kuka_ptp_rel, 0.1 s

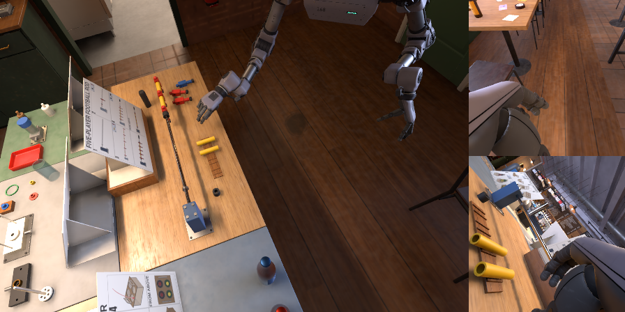R joints -3 19 92 -32 -26 30, 546 -449 940, 47 -44 -77, 86 3 51, 39, tips 15 20 124, 23 74 126, 5 74 125, -11 40 66, -27 38 59. L joints -36 23 135 0 -74 98, 301 345 915, 29 -42 -86, -35 -88 31, 96, tips 15 12 123, 26 -105 124, 5 -106 125, -16 -106 122, -40 -102 103. Torso joints 536. Base. Camera 1223 150 1873, -47 -33 -82, -42 90 -11

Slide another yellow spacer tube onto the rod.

R: PTP_REL {A1 1.13, A2 -1.20, A3 1.03, A4 6.03, A5 -1.61, A6 -10.15}
R: GRIP(39.0)
